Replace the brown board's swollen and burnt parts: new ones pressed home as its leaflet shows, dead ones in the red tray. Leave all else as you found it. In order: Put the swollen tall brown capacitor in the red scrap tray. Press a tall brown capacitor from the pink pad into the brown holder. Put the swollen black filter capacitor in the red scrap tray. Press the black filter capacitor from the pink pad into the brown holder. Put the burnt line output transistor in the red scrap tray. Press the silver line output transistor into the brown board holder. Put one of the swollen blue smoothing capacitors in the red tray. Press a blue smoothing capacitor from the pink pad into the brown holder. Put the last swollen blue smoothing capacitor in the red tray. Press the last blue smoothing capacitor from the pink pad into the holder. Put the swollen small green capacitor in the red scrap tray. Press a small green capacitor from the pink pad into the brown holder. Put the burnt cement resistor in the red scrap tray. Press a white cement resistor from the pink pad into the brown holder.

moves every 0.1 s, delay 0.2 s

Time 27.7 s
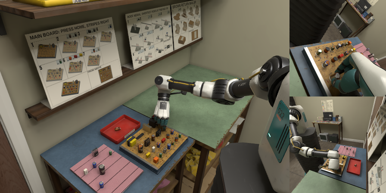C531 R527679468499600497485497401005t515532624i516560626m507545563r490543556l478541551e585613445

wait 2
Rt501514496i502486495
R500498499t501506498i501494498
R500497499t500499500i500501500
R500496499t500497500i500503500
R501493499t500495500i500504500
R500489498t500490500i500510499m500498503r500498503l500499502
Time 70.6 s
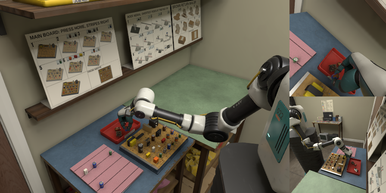C531 R475672457501600499415502553003t515533624i516558626m507544564r490541557l478541551e569635414

R471517512501494501500t502515495r500502499
R478517508501495501500
R488514504
R496512500501499501500
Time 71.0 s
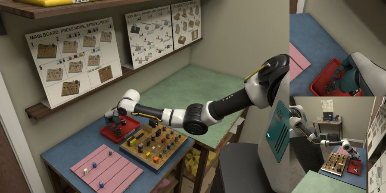C531 R459679464501600499410501543004t515533624i516558626m507545563r490542556l478541551e549624414

R501507499
R502503499
hold
hold
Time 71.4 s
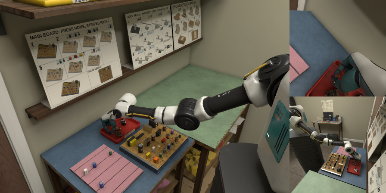C531 R455685466500600500409501540004t515533624i516558626m507545563r490543556l478542551e543620413

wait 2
R501498498
R502498498
hold
R502497499
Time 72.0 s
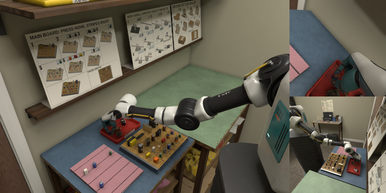C531 R455685466500600500409500541004t515533624i516558626m507545563r490543556l478542551e543620413

hold
hold
Rt502512496i502488496
R501497499t501504499i501495499
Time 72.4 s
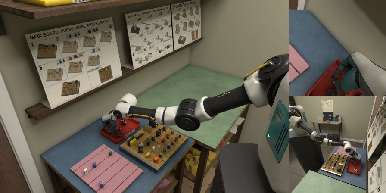C531 R456685466500600500409500541004t515533624i516558626m507545563r490543556l478542551e543620413

R501496499t500499500i500501500
R501495499t500497500i500503500
R502493498t500495500i499505500
R502490497t500494500i499508499m500500503r500499502l501498502
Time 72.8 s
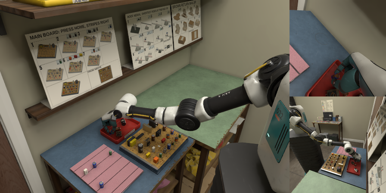C531 R455685466500600500409500541006t515531625i516560626m507545563r490543556l478542551e543620413

R501485493500496500500t500497500i499506499m500499506r500498506l501498506
R501481485500490500500i500503500m500499504r500499504l500499504
R502482471500481500500t500501500m500499506r500499503l500499503
R502486458500473500500i500499500m500501504r500498504l500500502
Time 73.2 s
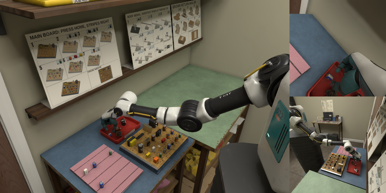C531 R456679463500600500406500534014t515526624i515567625m507544567r490541560l479540555e546623413

R502490447500466500500
R503492440499462500500m500500502l500500502
R503495437499460500500r500500502l500500502
R502497436499458500500m500500502
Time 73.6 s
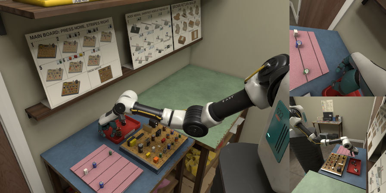C531 R456676445500600501400500495014t515527624i515566625m507545571r490539564l478539557e551627412

R502499436499458500500m500500502r500501501
R502499436499459500500r500501501l501500501
R502501436499459499500
R502501438500460500500
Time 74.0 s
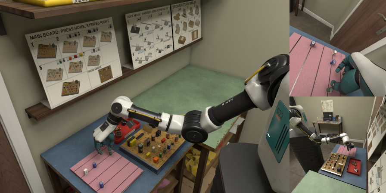C531 R457675415500600501426500433013t515527624i515566625m507544574r490540566l478539559e546628402

R502501443499463500500
R502501451499468499500
R502500465500478500500
R502499478500487500500
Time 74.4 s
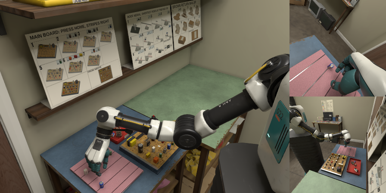C531 R458677394500600500467500406013t515527624i515566625m507544574r490540566l479539560e539624393

R502499490500494500500
R501498496500498500500
hold
hold
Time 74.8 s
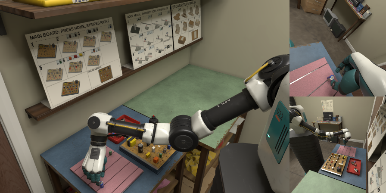C531 R458677386500600500484500401013t515527624i515566625m507544574r490540566l479539560e534621388

R500501499
R500504499
R501507500
R501509500
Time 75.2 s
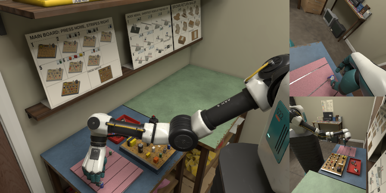C531 R458678386500600500484500401013t515527624i515566625m507544574r490540566l479539560e533620387

R501509499
R501509499
R501506499
R500503499
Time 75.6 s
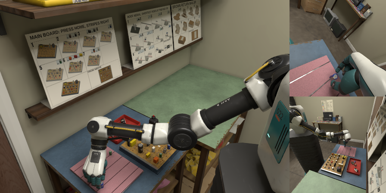C531 R458682386500600500484500401013t515527624i515566625m507544574r490540566l479539560e533619388

R500501499
hold
hold
hold
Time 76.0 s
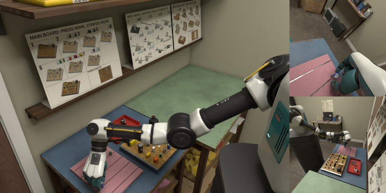C531 R458684386500600500484500401013t515527624i515566625m507544574r490540566l479539560e532618388

Rt500505500i500495500
hold
Rt500505500i500495500
Rt500505500i501495500
Rt500505500i501495500
Rt500502499i500497499
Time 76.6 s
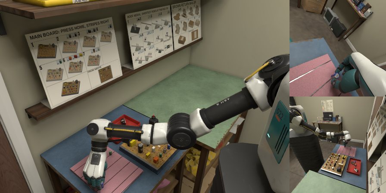C531 R458684386500600500484500401006t515532625i515562626m507544574r490540566l479539560e532619388

Rt501508497i501492497m500499498r500500498l500500499
Rt501514495i502487495m500500497r500500497l500500497
R501497499t501516495i502485495
R501494499m500500497r500500497l501500497
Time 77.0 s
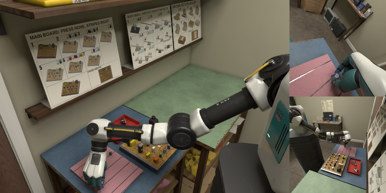C531 R458684386500600500484500401004t515533624i516560625m507544574r490540566l479539559e532619388

R501492499m500500497r500500497l501501498
R501490499i503485494m500500497l501501498
R501490499m500500497r500500497l500500498
R501491499
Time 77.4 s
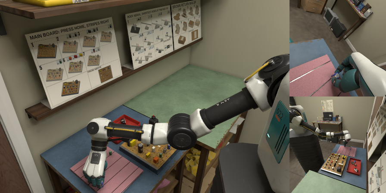C531 R458683386500600500484500401003t515534624i516559625m507544570r490540562l479540556e532619388

R501494499i502486495m500500497r500500497l500500498
hold
Rt502515495m500500497r500501498l500501498
hold
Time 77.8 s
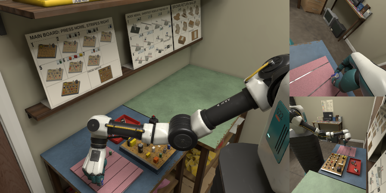C531 R458680386500600500484500401003t515534624i517559625m507544567r490540559l479540554e533620388

hold
R502495500m500501498r499501499l500501499
R505492503
R513490510
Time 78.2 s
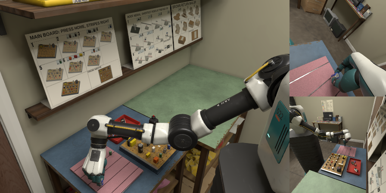C531 R458680386500600500484500401003t515534624i516559625m507544564r491541557l479541552e533620388

R522488518r500502499
R533486527
R541485535
R546486540499500500500
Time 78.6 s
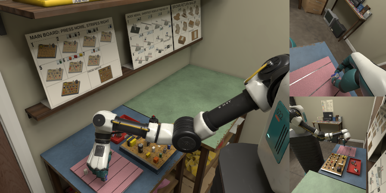C531 R463676390500600500484500401003t515534624i516559625m507545562r490542556l478542551e538625390

R548487540
R548488540
R548489541
R547493541
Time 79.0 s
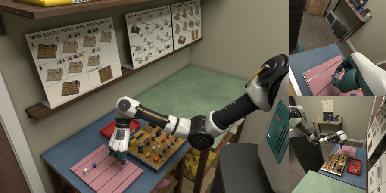C531 R482671407499600500484500401003t515534624i516559625m507545562r490543556l478542551e556633405

R547496541499501499500
R545501538
R541507534
R532513527
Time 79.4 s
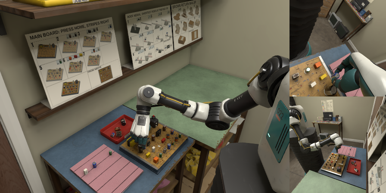C531 R503668425499600500483500401003t515534624i516559625m507545562r490543556l478542551e579629428

R520517518
R510517508
R504513502500500500500
R501509499
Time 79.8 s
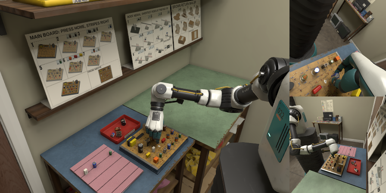C531 R517673437500600499483499402003t515534624i516559625m507545562r490543556l478542551e593620440

R500505499
hold
hold
hold
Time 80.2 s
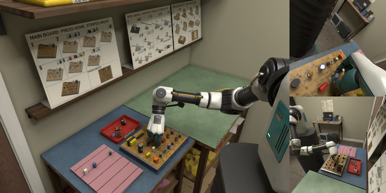C531 R518678438500600499483499402003t515534624i516559625m507545562r490543556l478542551e593622438

hold
Rt503515495
R499499499
hold
hold
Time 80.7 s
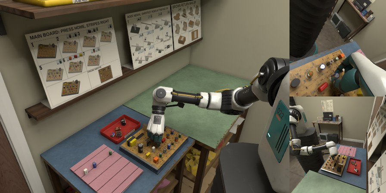C531 R517678438500600499483499402003t516534624i516559625m507545562r490543556l478542551e593622438

hold
R500498500500499500500
R499498500500496500500
R499499499500495500500
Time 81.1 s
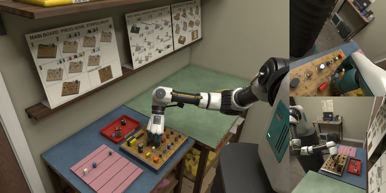C531 R517679438500600499483499401003t516534624i516559625m507545562r490543556l478542551e593622438

R500500499
hold
hold
R500500499
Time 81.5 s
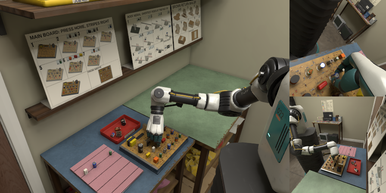C531 R517679438500600499488499401003t517534624i516559625m507545562r490543556l478542551e591623437

R500501499
R500502499
R500502499
R500502499
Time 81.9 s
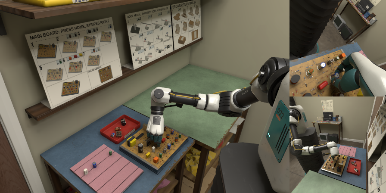C531 R517680438500600499488499401003t516534624i516559625m507545562r490543556l478542551e590624436

R500502499
R500502499
R500502499
R500499499
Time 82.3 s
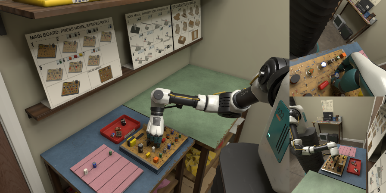C531 R517681438500600499488499401003t517534624i516559625m507545562r490543556l478542551e590624436

hold
hold
R500499499
hold
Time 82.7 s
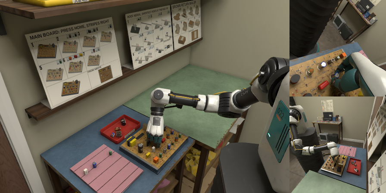C531 R517681438500600499488499401003t517534624i516559625m507545562r490543556l478542551e590624436

hold
Rt500508498i501492498
R500498499t500501500i500499500
R500497499t500498500i500502500
R500497499t500496500i500504500
R500494499t500494500i500506500m500500502r500499502l500499501
R501489500t499494500i499506500m500499505r500498504l500498504
R503484503t499497500m499500507r500497505l500499503
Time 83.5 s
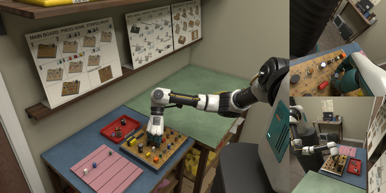C531 R517680438500600499487499401008t517531624i516563626m507545562r490543556l478542551e590624436

R508481508i499501500m499500506r500499506l501499505
R518484520500501500500t499500500m500500503
R527489532m500500502r500500504l500500503
R533496540501502500500m500500502l500500502
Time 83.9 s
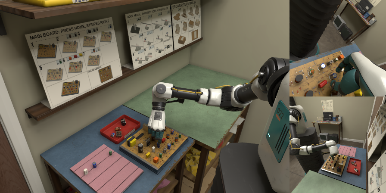C531 R519674441499600499487499401015t516526624i515568626m506545569r490540562l478540556e593619441

R534502541m500500502r500500502l500500502
R527508531m500500502r500500501
R517513519500501499500m500500502r500500501
R507514508l501499501
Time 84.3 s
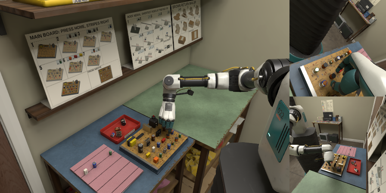C531 R533673458500600500485500401015t515526625i515567626m506544571r490540565l478540559e602603452

R501512501
R500508498m500499501
R500505498
R500501499
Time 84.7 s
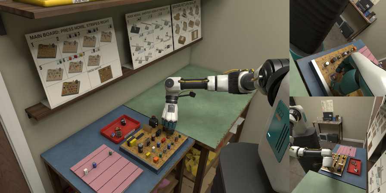C531 R536680462500600499484499401015t515526625i515567626m506544573r490540566l479539560e602605450

Rm500500501
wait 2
R500499499t500506500i500494500
hold
R500500499i501494500
